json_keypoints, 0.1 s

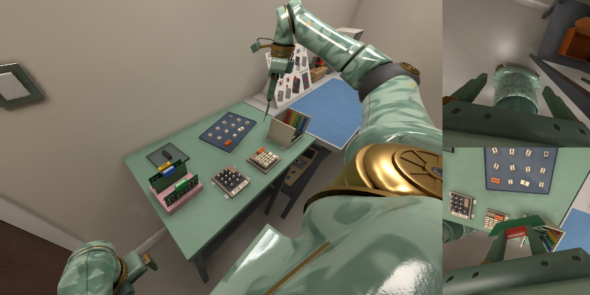R 413 -574 1088, 3 3 -100, 49 -87 -2, 39. L 341 72 781, 0 0 -100, 0 -100 0, 110. Base. Head -44 44. Camera 133 -57 1358, 52 -50 -70, -69 -72 0
{"right": {"points": [409.7, -578.6, 1208.3, 398.7, -548.8, 1088.9, 427.6, -600.2, 1087.9]}, "left": {"points": [340.6, 72.3, 901.4, 340.6, 7.3, 781.4, 340.6, 137.3, 781.4]}, "base": [0.0, 0.0, 0.000], "head": [-0.767, 0.769]}

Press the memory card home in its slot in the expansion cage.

{"right": {"points": [404.5, -630.7, 1207.8, 403.8, -620.5, 1087.8, 407.5, -640.3, 1087.8]}, "left": {"points": [340.9, 72.5, 901.2, 340.9, 7.5, 781.2, 340.9, 137.5, 781.2]}, "base": [-0.1, 0.2, 0.000], "head": [-0.765, 0.769]}
